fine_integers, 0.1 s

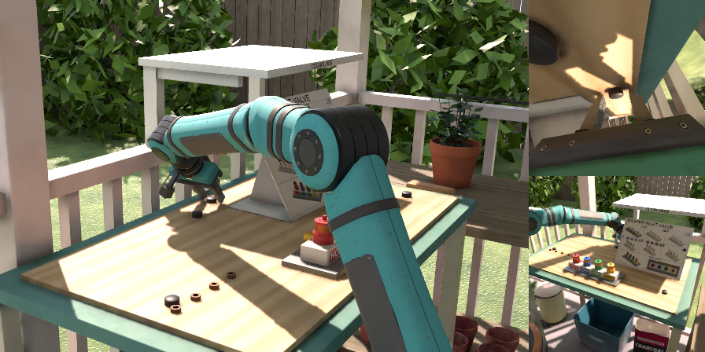R 996 -69 29, 33 -58 -74, 87 50 0, 42. Base. Camera -384 609 517, 83 -49 -27, -51 -86 2
99644,-6890,2911,12387,21358,-4780,4181,0,0,0

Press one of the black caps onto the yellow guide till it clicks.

99606,-6918,2863,12392,21368,-4779,1981,1,9,0
